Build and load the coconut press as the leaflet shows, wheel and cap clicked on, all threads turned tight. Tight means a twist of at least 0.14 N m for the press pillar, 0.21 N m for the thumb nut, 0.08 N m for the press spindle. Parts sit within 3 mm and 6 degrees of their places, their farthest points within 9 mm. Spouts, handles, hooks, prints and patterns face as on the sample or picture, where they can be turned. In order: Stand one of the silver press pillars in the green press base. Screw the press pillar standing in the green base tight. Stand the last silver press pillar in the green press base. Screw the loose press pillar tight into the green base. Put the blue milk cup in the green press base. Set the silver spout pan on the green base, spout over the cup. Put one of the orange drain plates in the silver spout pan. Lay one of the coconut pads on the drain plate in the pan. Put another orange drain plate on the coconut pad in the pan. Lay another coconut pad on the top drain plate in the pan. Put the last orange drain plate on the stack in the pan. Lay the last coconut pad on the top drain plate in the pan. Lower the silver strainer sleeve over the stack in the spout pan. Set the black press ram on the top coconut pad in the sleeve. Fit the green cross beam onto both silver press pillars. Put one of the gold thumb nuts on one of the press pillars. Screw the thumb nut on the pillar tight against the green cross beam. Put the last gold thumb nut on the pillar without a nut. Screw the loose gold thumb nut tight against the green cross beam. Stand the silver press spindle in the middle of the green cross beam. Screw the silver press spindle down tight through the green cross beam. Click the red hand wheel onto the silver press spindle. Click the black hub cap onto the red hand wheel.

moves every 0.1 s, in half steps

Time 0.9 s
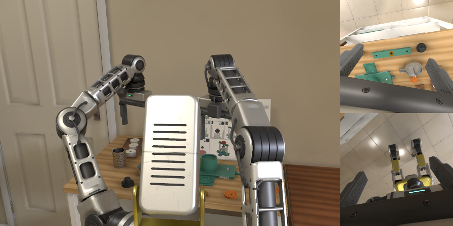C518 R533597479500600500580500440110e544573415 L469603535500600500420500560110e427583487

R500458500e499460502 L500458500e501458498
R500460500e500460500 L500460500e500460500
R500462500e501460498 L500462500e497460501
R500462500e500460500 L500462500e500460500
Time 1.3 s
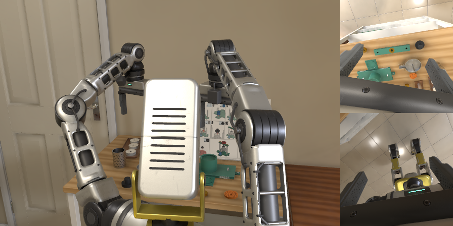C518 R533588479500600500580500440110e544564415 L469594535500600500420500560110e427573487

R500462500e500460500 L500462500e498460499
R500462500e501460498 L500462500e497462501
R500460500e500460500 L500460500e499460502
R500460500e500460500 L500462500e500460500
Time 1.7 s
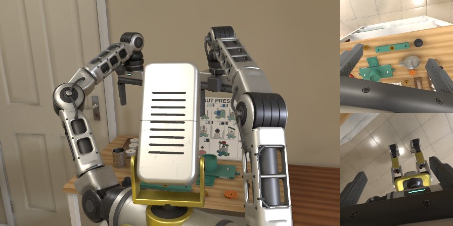C518 R533579479500600500580500440110e544555415 L469585535500600500420500560110e427565487

R500460500e500460500 L500460500e500460500
R500460500e499460502 L500458500e500460500
R500462500e500460500 L500462500e498460499
R500462500e500460500 L500462500e498460499
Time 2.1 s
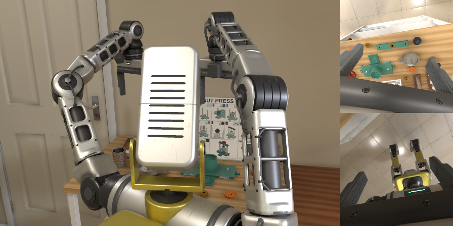C518 R533570479500600500580500440110e544546415 L469576535500600500420500560110e427556487

R500458500e500460500 L500460500e500460500
R500458500e499460502 L500458500e500460500
R500462500e500460500 L500460500e500460500
R500462500e500460500 L500462500e500460500
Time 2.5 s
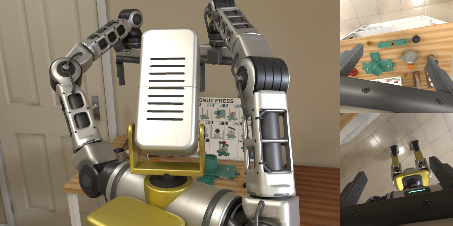C518 R533561479500600500580500440110e544538415 L469567535500600500420500559110e427547487

R500462500e501460498 L500462500e497462501
R500464500e501458498 L500464500e496462500
R500472500e501456494 L500472500e493464501
R500482500e501468494 L500482500e494474499
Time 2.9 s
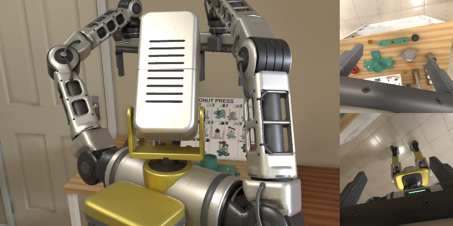C518 R533554479500600500580500440110e544528414 L469560535500600500420500560110e426539488

R500492500e501486498 L500492500e498488499
hold
R500498500
hold
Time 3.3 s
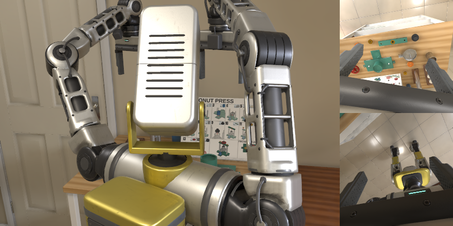C518 R533553479500600500580500440110e544527414 L469559535500600500420500559110e426537487

hold
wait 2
L497498501501496498500
L492496503503492497500
L488494503507490494500
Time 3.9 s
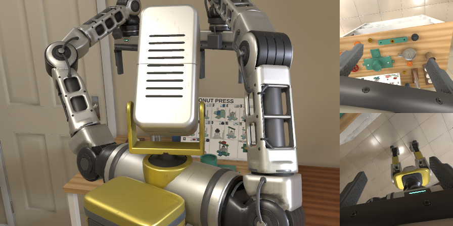C518 R533553479500600500580500440110e544527414 L468558535501600501418500557110e425537487

L483492504508486492500
L478490506508480491500
L476490509510476487500
L472488509511474485500
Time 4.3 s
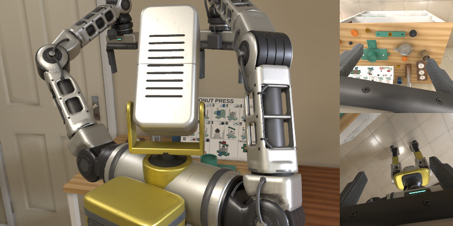C518 R533553479500600500580500440110e544527414 L464557536508599508411503545110e419539484

L470488509512470483500e462510477
L467488510513466480500e457512473
L467488511515464476500e454520475
L465488511514464473500e453526477
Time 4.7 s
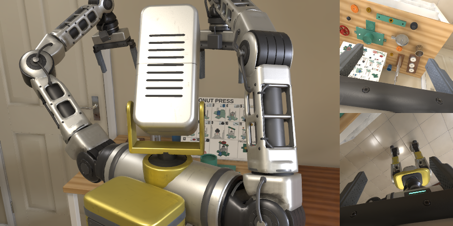C518 R533553479500600500580500440110e544527414 L457554538519596522404514523110e410542479

L467488511511462470500e453532477
L468490512511462465500e452536479
L470490513510462463500e452542481
L472488514509462460500e454546484
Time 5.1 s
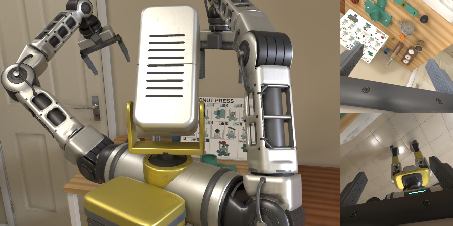C518 R533553479500600500580500440110e544527414 L450552541534586538407538497110e400550474

L477488512506464457500e458550486
L484488512506466452500e461554489
L493484512505470450500
L500482511503472449500
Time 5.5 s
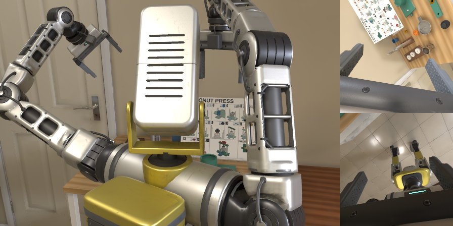C518 R533553479500600500580500440110e544527414 L446549544550569552430568478110e391562472

L506478507499476447500
L514476504497482446500
L520478504497486448500
L529490504496494455500e494564528
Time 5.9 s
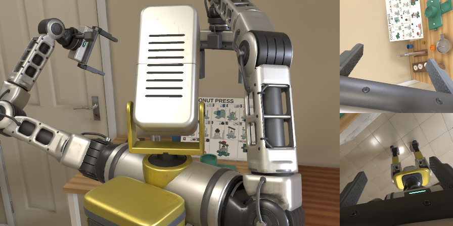C518 R533553479500600500580500440110e544527414 L449544545565546561466589469110e387575474

L541512505493502466500e505562544
L561544511490514487500e517554556
L577582514491524511500e525546561
L583610510493532530500e533536565
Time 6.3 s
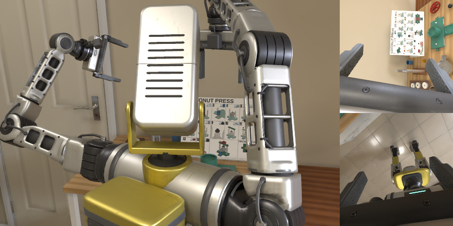C518 R533553479500600500580500440110e544527414 L461553547575542551473590466110e390587485

L582620503496540544500
L576624492498546549500
L570620480500548550500e546512553
Re502494496 L562608473502548551500e546504549
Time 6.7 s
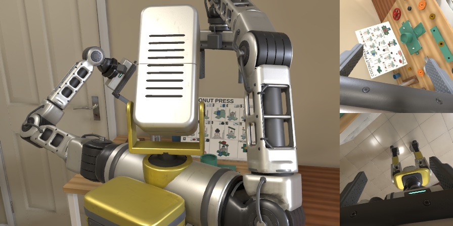C518 R533553479500600500580500440110e544526414 L478580546568568526435573480110e399591499

L553598469504550550500e549498543
L543586467506550546500e548498539
L532578466505548544500e546492534
L524564469506544542500e542488529
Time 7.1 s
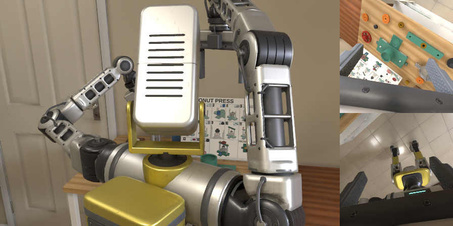C518 R533553479500600500580500440110e544527414 L488599539546588507412545512110e409590508

L517554470505542539500e543486527
L512548473504540535500e538492523
L505540478503536532500e533492519
L502532481504532530500e530488516
